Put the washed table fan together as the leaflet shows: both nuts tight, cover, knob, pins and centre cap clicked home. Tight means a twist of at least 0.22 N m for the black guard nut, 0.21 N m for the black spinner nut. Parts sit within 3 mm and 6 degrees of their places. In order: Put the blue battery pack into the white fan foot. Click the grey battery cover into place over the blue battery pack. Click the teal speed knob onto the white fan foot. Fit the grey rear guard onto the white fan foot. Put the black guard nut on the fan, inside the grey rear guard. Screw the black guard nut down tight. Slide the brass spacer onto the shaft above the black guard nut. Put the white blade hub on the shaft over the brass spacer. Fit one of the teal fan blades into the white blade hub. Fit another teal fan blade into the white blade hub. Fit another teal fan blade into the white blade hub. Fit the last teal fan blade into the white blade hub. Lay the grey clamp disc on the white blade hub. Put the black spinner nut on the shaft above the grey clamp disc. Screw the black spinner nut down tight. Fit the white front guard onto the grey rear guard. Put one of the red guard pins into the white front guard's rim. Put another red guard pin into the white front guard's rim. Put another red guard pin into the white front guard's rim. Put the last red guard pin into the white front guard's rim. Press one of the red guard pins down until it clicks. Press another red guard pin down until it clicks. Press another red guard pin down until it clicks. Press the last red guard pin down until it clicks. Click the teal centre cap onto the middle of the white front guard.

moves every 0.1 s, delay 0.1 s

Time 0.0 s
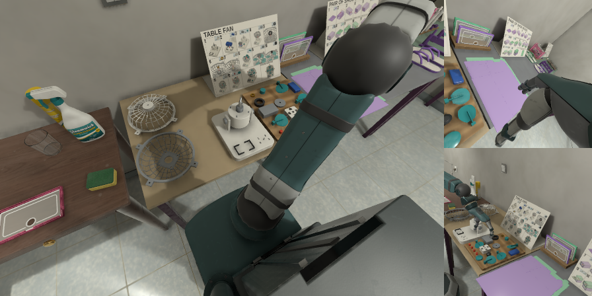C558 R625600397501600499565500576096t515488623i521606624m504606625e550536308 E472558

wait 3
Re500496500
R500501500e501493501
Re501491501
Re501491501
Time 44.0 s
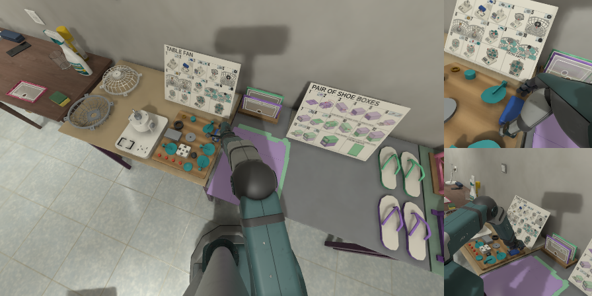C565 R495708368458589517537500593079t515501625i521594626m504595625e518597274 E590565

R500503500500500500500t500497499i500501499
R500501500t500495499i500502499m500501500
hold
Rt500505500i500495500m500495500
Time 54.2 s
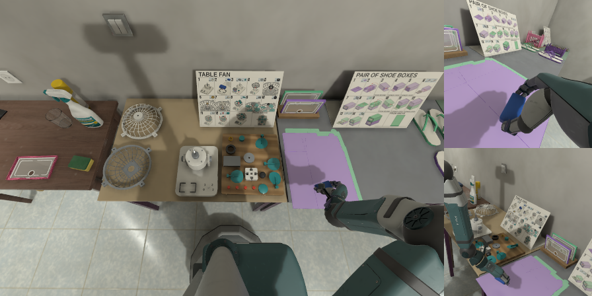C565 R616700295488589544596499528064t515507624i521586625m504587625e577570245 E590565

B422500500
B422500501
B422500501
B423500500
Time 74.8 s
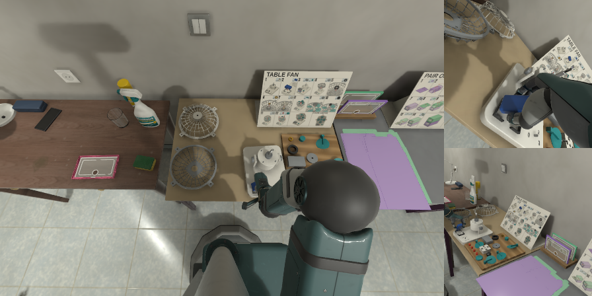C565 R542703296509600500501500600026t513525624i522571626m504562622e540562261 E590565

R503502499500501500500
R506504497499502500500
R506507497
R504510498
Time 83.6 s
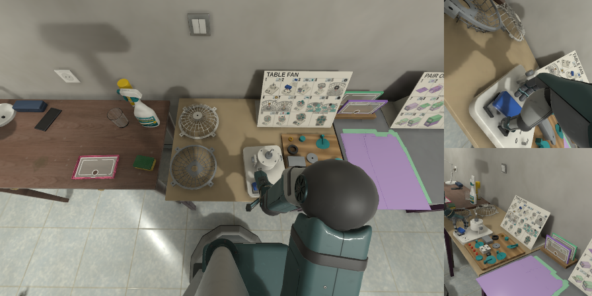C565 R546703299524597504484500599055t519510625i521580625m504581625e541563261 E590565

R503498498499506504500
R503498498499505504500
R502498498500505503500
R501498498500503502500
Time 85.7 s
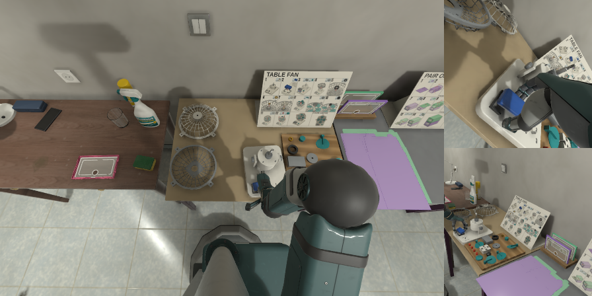C565 R546706296514599500497500600054t516512625i521581625m504581625e542565262 E590565

R500501494500500500500
R500501494
R500501495
hold
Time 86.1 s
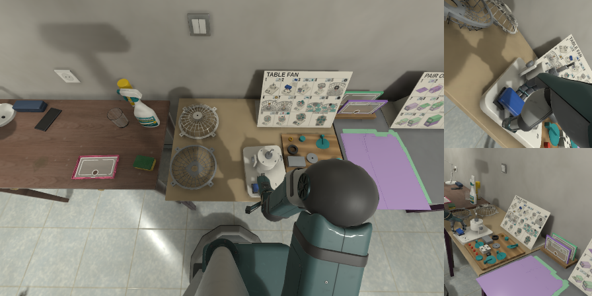C565 R546707294515599500498500600055t516512625i521581625m504581625e543566262 E590565

hold
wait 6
R500500502
R500498504
R500492505
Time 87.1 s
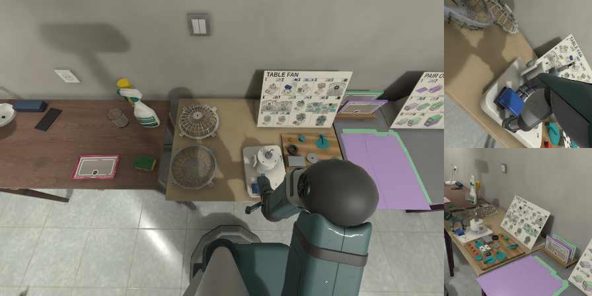C565 R546707294515599500498500600055t516512625i521581625m504581625e543566262 E590565

R500486504
R499485502
R499489500
R500494500
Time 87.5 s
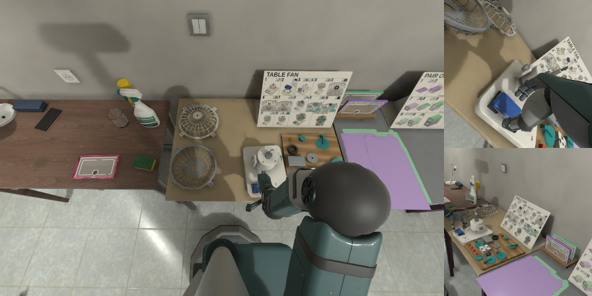C565 R546702295514599500497500600055t516512625i521581625m504581625e542562260 E590565

R500498501
hold
hold
R501501496500499499500
R503503492500497497500
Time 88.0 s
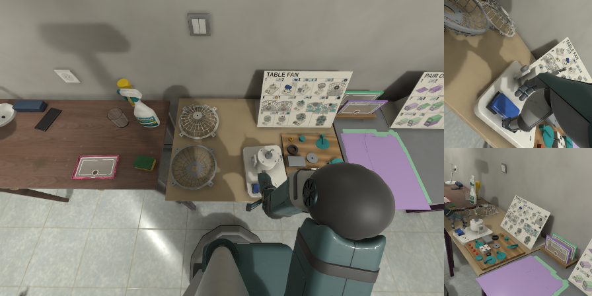C565 R546701295514599500497500600055t516512625i521581625m504581625e542560259 E590565

R503505491
R502506493500499498500
R501505495500499499500
R500505496
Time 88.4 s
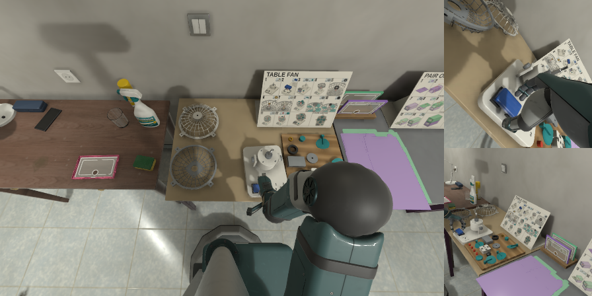C565 R547703292518598501494500600055t516512625i521581625m504581625e543562260 E590565

R500505497
R501504498
R501503498i500496500
Rm500498500
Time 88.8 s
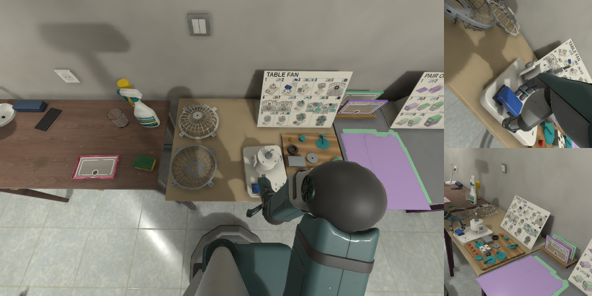C565 R547704292518598501494500600057t516512625i521585625m504583625e543564261 E590565

Ri500494501
Rm500497500
Ri499493500
R500500498i499492499
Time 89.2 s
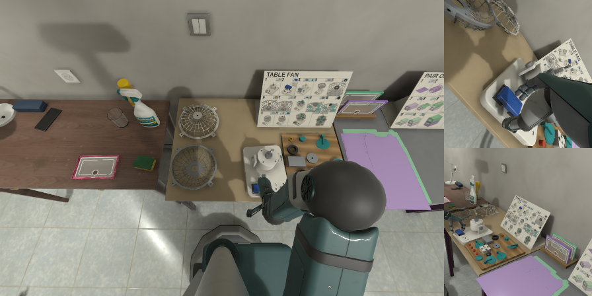C565 R547705292518598501494500600057t516512625i522585626m504582625e543564261 E590565

R500497498i499492499
R500493499i500492499
R500490501m500498499
R500489504m500501500
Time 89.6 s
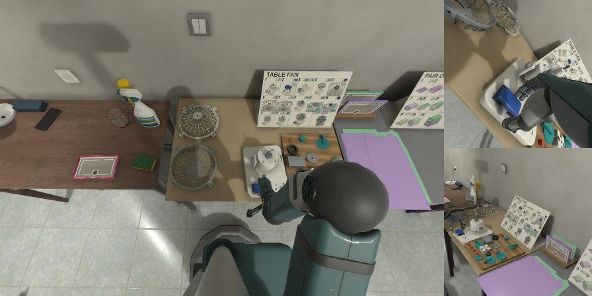C565 R547703291518598501494500600053t516512625i521579625m504580626e543563260 E590565

R500493503i500502500
Ri500504500
Ri500505501
hold
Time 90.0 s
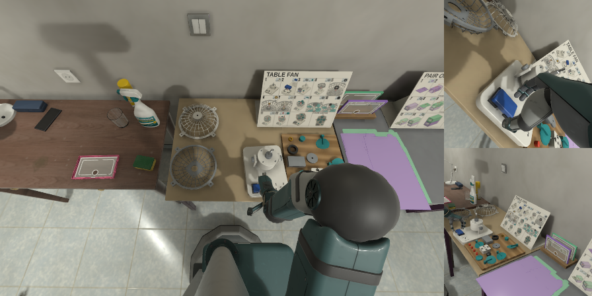C565 R547700293518598501494500600053t516512625i521578625m504581625e542560258 E590565

R500499500t499498500i500504501m500502500
R500496500i500502500
R500491500m500502500
R500489500
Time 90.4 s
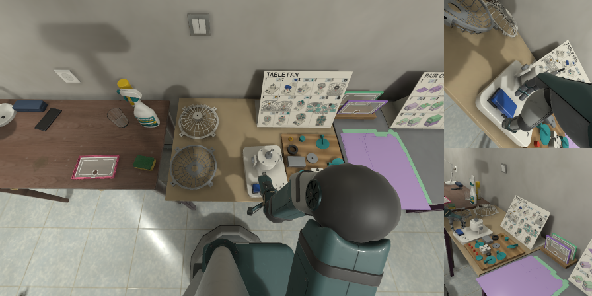C565 R547700293518598501494500600057t515511625i521583626m504583625e542559258 E590565

R500488499
R500492499
hold
hold
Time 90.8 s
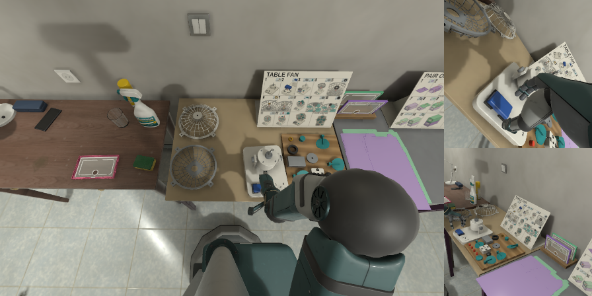C565 R547695293518598501494500600058t515510625i521583626m504583625e542555255 E590565

hold
B505500500
B515500500
B527500500
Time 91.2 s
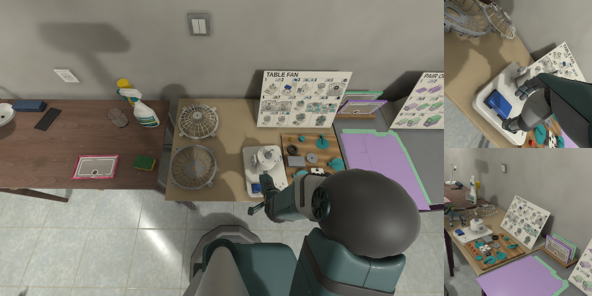C565 R548695293518598501494500600058t515510625i521583626m504583625e542555255 E590565

B539500500
B549500500
B557500500
B562500500
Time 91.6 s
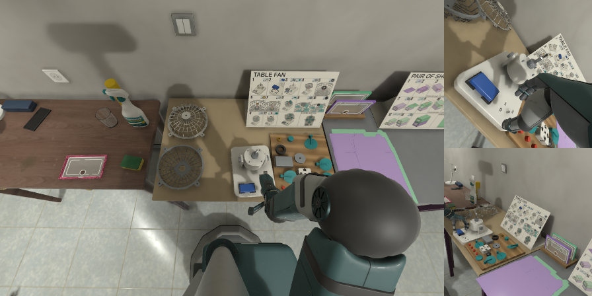C565 R548695293518598501494500600058t515510625i521583626m504583625e539555255 E590565

B565500500
B566500500
B563500500
B558500500
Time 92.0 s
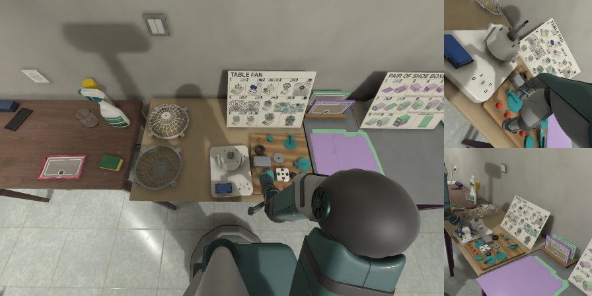C565 R547695293518598501494500600058t515510625i521583626m504583625e538555255 E590565

B550500500
B541500500
B530500500
B518500500
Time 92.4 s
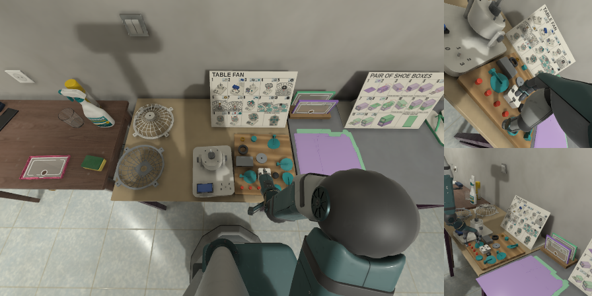C565 R547695293518598501494500600058t515510625i521583626m504583625e540555255 E590565

hold
hold
hold
hold
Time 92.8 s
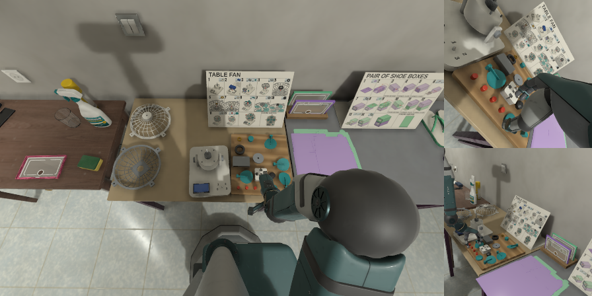C565 R547695293518598501494500600058t515510625i521583626m504583625e542555255 E590565

hold
hold
R498501504500500501500
R496502510500501502500
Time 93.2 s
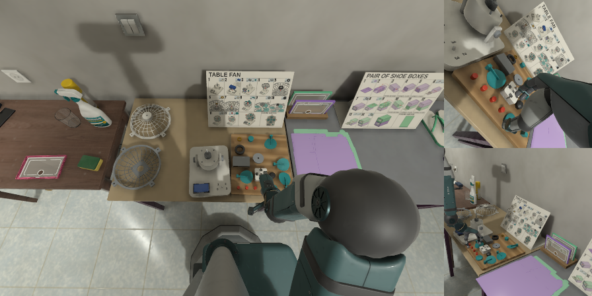C565 R547695293518598501494500600058t515510625i521583626m504583625e542555255 E590565

R492503520500501503500
R487505529500501504500
R481507537500502506500
R476508543501503507500
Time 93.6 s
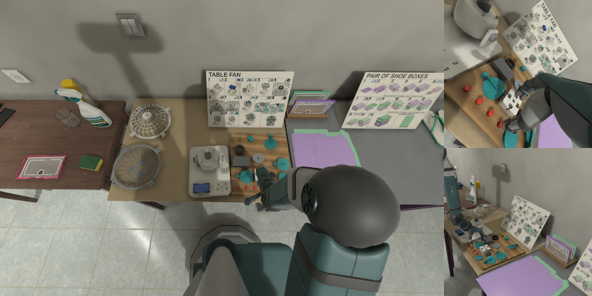C565 R543697303513599500496500600058t515510625i521583626m504583625e540557257 E590565

R473508545501503507500
R471507544500502507500
R473506537500502506500
R477505530500502505500
